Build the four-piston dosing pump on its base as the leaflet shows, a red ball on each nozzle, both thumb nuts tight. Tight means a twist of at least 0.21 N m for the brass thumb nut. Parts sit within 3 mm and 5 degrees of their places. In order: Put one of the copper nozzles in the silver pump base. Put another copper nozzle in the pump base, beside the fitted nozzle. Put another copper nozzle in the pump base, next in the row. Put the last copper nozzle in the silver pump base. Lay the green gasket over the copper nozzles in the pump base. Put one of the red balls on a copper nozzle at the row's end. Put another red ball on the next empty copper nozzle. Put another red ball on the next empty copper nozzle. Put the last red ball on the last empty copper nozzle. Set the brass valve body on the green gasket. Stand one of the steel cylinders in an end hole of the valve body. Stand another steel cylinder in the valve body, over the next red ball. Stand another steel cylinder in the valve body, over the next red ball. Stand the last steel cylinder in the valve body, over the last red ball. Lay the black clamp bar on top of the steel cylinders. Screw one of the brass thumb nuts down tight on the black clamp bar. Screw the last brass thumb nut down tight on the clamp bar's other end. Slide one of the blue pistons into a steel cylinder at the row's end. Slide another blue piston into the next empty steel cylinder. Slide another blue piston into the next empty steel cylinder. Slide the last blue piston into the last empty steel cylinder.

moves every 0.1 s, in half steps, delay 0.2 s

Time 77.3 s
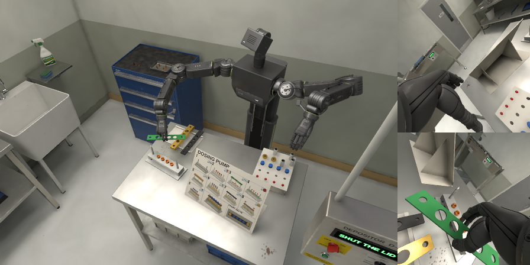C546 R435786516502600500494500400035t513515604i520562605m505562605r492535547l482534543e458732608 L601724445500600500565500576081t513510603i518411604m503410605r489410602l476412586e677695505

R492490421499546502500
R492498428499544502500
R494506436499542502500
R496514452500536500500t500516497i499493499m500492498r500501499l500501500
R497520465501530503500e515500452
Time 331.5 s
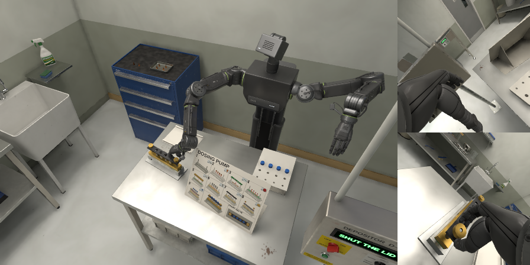C546 R453791477500600500409500542037t510514604i521564605m504564605r492535549l481534544e486717536 L640724436500600500550500586081t513510603i518411604m503410605r489410602l476412586e704695508

Rr500500502l500500501
Rl500500501
Rr500500502l500500501
Rl500500501
Rr500500502l500500501
Rl501499502
hold
R500498503500484500500
R500498503500456500500
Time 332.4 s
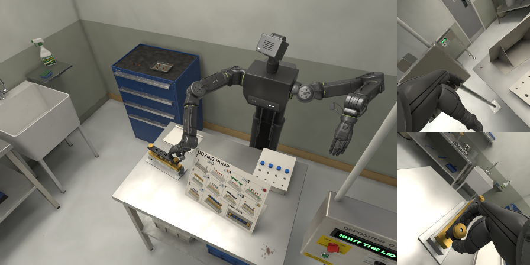C546 R453791477500600500409500542040t512513604i520566605m505566605r492534556l482533549e486717536 L640724436500600500550500586081t513510603i518411604m503410605r489410602l476412586e704695508

R499500504500430500500
R499500504500416500500
R502500504499410499500e454502577
R502500504499408499500e451520586
R500498503499408499500e454530589
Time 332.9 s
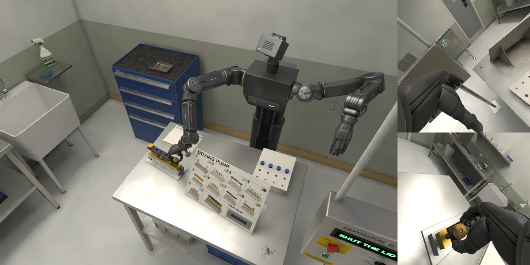C546 R453791477500600501400500504040t512513604i520566605m505566605r492534556l483532550e482714543 L640724436500600500550500586081t513510603i518411604m503410605r489410602l476412586e704695508

R497498503499408499500
R497498503499408499500
R499498501499406499500
R500498503499406499500e483518556
R500498503497406497500
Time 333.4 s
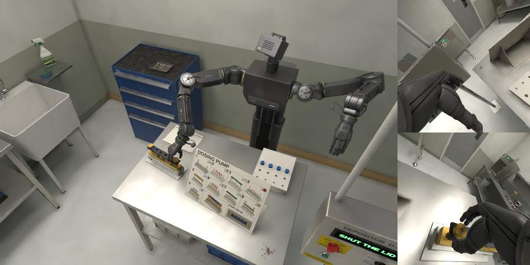C546 R453791477500600502418501442040t512513604i520566605m505566605r492534556l483532550e473717559 L640724436500600500550500586081t513510603i518411604m503410605r489410602l476412586e704695508

R499498504497408497500
R497498503496408499500
R496496502496408499500
R497496500496408499500
R500496500496422499500
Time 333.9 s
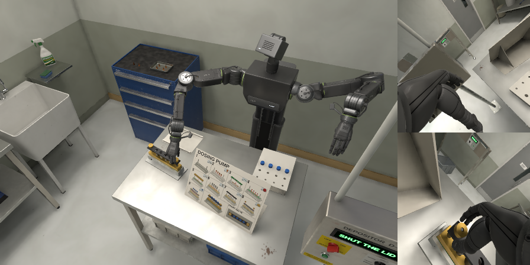C546 R453791477500600502472502404040t512513604i520566605m505566605r492534556l483532550e471721568 L640724436500600500550500586081t513510603i518411604m503410605r489410602l476412586e704695508

R500498500494450497500
R501498501
R501498501499492499500
hold
hold
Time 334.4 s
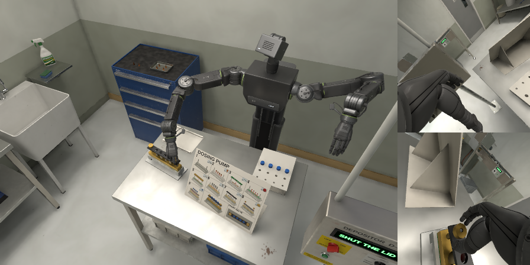C546 R453791477500600501512501401040t512513604i520566605m505566605r492534556l483532550e471728568 L640724436500600500550500586081t513510603i518411604m503410605r489410602l476412586e704695508

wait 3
R500500503
R500502503t500503500i500497500m500497500
Rt500508500i500492500m500492500
Rt500512500i500488500m500488500
Rt500511500i500489500m500488500
Rt500507501i500495500m500495500
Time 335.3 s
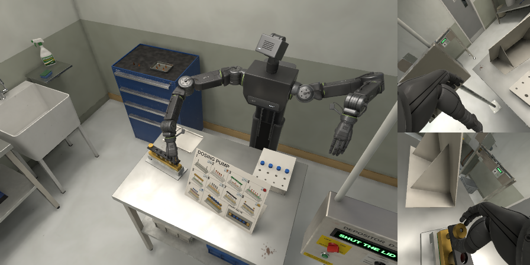C546 R453791477500600501513501401038t512514604i520564605m505564605r492534556l483532550e471729567 L640724436500600500550500586081t513510603i518411604m503410605r489410602l476412586e704695508

Rt501504499i499498499m500498498
Rt502516495i498493497m499493496r500500498l500501499
Rt503526490i498488496m499488494l500500498
Rt503528489i498486495m499486494r500500497
Rt503528489i498485495m500485494l501500498
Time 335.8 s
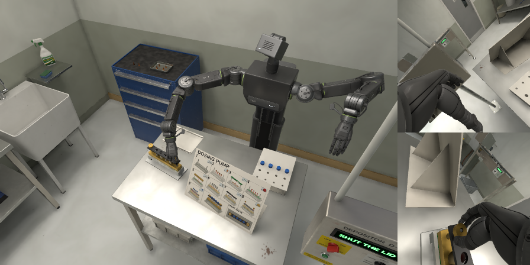C546 R453791477500600501513501401022t513521604i520556605m505556605r492534555l482533550e471729567 L640724436500600500550500586081t513510603i518411604m503410605r489410602l476412586e704695508

Rr500500498l501500498
Rr500500498
Rr500500498l500500498
R501498501
Rr499500498l500500498
hold
R501498501500504500500r500500498l500501498
R501498501500524500500
R500498503501546501500e497468506
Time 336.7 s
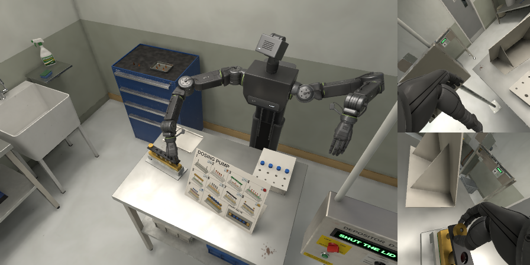C546 R453791477500600501513501401021t513522604i520555605m506556605r492534550l483533545e471729567 L640724436500600500550500586081t513510603i518411604m503410605r489410602l476412586e704695508

R500498503501562501500r500501499l500501499
R500498503499566501500
R499498501497548500500
R497498503497528500500
Rt509528489i497488496m498483493r499501499l500501500
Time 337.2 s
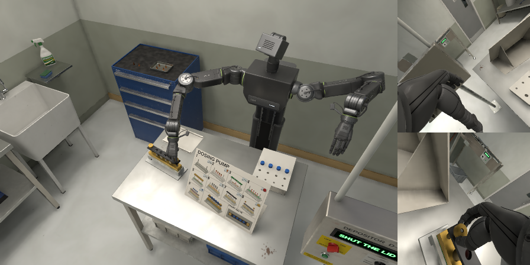C546 R453791477500600502483501401021t509522604i521554605m507556605r492534548l482534543e470723568 L640724436500600500550500586081t513510603i518411604m503410605r489410602l476412586e704695508

hold
Rt511528488
hold
hold
R499500504501532499500
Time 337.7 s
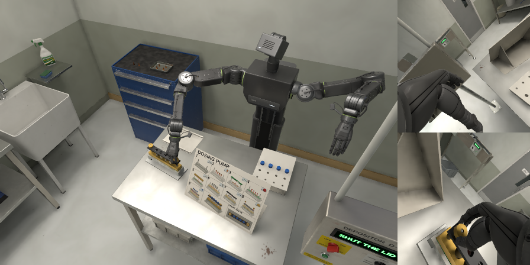C546 R453791477500600500472500404021t509522604i520554605m507556605r491535547l482535543e470721568 L640724436500600500550500586081t513510603i518411604m503410605r489410602l476412586e704695508

R499500504501558499500
R497498503500556500500
R497498503
Rt511528489r500501499
hold
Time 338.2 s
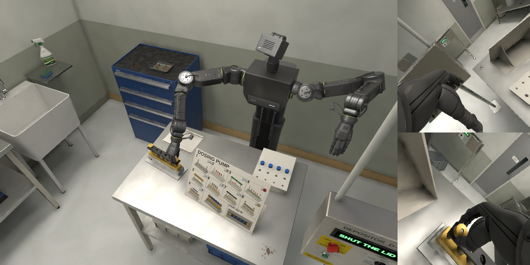C546 R453791477501600501452501412021t510522604i520554605m507557605r491535547l482535543e471720567 L640724436500600500550500586081t513510603i518411604m503410605r489410602l476412586e704695508

hold
hold
R497498503500534500500
R497498503500560500500t511529488
R496498504501558501500
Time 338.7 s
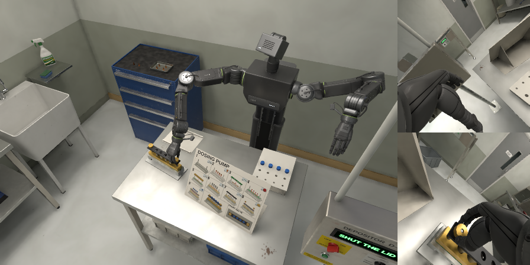C546 R453791477500600500447500415021t510522604i520554605m507556605r491536547l482535543e471720567 L640724436500600500550500586081t513510603i518411604m503410605r489410602l476412586e704695508

hold
R497498506
Rt513529488m497482492
hold
hold
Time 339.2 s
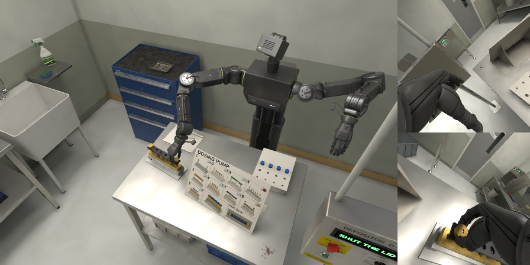C546 R453791476500600501426500433021t510522604i521553605m507557606r491536547l482535543e472720563 L640724436500600500550500586081t513510603i518411604m503410605r489410602l476412586e704695508

R497498506500532500500i497487496m500484493
R499498504500556500500i497486495m501486494
R503498500500554500500t509529488i497485495m501490496
hold
hold
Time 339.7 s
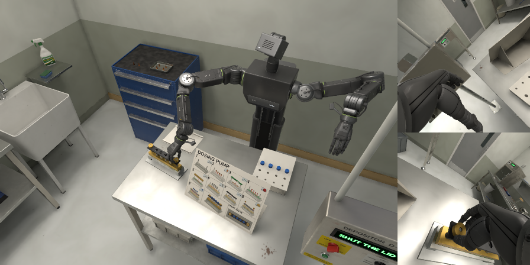C546 R452791477500600501418500443019t513522604i521556605m503552604r491536547l482535543e472720562 L640724436500600500550500586081t513510603i518411604m503410605r489410602l476412586e704695508

Rm500488494
hold
hold
Rt507515496i498492498m501494498
Rt501500500i500501500m501500500
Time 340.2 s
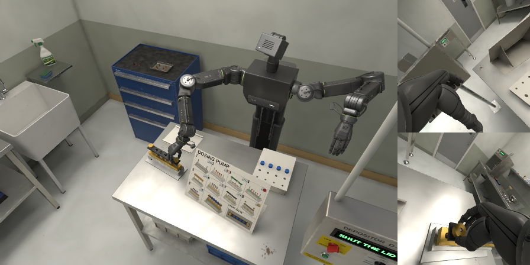C546 R452791477500600501411500455019t510522604i520555605m503553605r491536547l482535543e473720559 L640724436500600500550500586081t513510603i518411604m503410605r489410602l476412586e704695508

Rt500499500m500501500
Rt501499500i500502500m500502500
Rt501499500i500502500m499502500
Rt502498500i500503500m500503500
Rt503493500i500508500m500509500r500499503l500498502
Rt504492500m501509500l500499502
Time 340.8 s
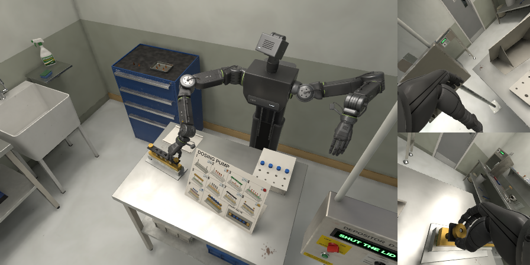C546 R452791477500600501410500456024t509519604i520557605m504556605r491536547l482535543e473720559 L640724436500600500550500586081t513510603i518411604m503410605r489410602l476412586e704695508

R500500503t502495500m501507500r500498506l501498505
Rm501503500r500500504l500499503
Rt500501500r500500503
Rr500500502l500500501
Rl501500501
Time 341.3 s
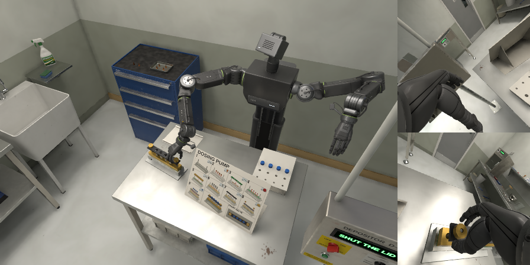C546 R453791477500600501410500456040t512512604i520565605m505565605r491534552l482533547e473720558 L640724436500600500550500586081t513510603i518411604m503410605r489410602l476412586e704695508

Rr500500502
Rl500500501
Rr500500501l500500501
Rl500500502
Rr500499501
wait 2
R500494503
R500486503
R503472503t500501500i499499500
R507456504t501509499i499495499m500496499r500500499l500500499
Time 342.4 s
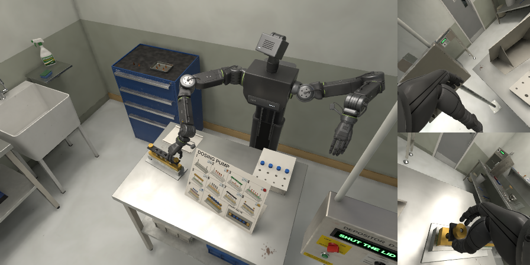C546 R453791477500600501410500456040t512513604i520565605m505566605r491534556l482533550e473720559 L640724436500600500550500586081t513510603i518411604m503410605r489410602l476412586e704695508

R521450507499496499500t500502500i500498500m500498500r500500499l501500500
R546454513500490500500t500507500i500496500m500496500
R575468519500484500500t501515497i499492499m500492498r500500498l500500498e498474520
R604484525500478500500t500498500i500501500m501500500r500500501l500499500
R622498528500474500500t500495501i500503500r500500501l500500501
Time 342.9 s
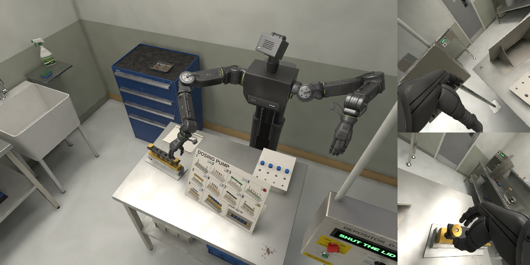C546 R456784478500600500411500454032t513518604i520562605m505563605r492534555l482533550e473717561 L640724436500600500550500586081t513510603i518411604m503410605r489410602l476412586e704695508

R631506531501472499500t499490502l500500501
R631510531501472499500
R629510530501472499500e503494491
R631510525500472497500
R632508521500472497500
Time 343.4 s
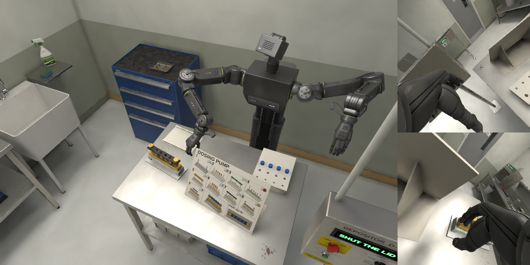C546 R482783483499600500422499438034t512516605i520563605m506563605r492534556l482533550e472715564 L640724436500600500550500586081t513510603i518411604m503410605r489410602l476412586e704695508

R633508517501472499500
R632510513501472499500e525486436
R632510507501472499500e535476423
R632508501499472499500e546464414
R633508497500472500500e560464405
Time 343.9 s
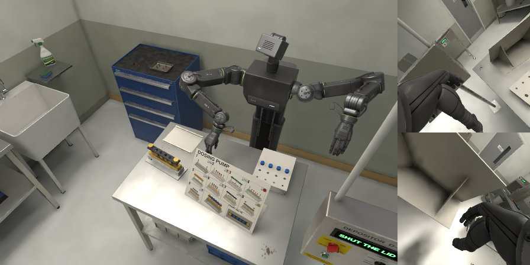C546 R509784486499600500435500424034t512516605i520563605m506563605r492534556l482533550e474714557 L640724436500600500550500586081t513510603i518411604m503410605r489410602l476412586e704695508

R631508493500472500500e566472405
R630508489501472499500e580470405
R630508483500474497500e586478408
R628508479499474499500e586490413
R631508479499472499500e584506420
